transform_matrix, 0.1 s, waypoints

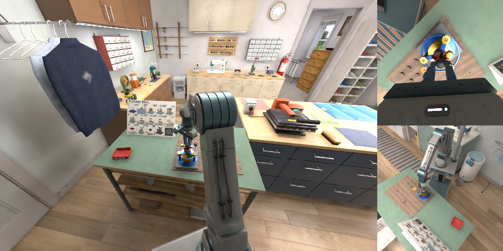R 570 -52 1000, 0 0 -100, 86 51 0, 23. Base. Camera 23 123 1540, 78 -26 -57, -31 -95 0
matrix: -0.509 0.861 0.000 0.570 0.861 0.509 -0.003 -0.052 -0.002 -0.001 -1.000 1.000; gripper: 0.023
base: 0.000 0.000 0.000

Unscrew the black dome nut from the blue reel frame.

matrix: -0.471 0.882 -0.001 0.569 0.882 0.471 -0.003 -0.051 -0.002 -0.002 -1.000 1.001; gripper: 0.038
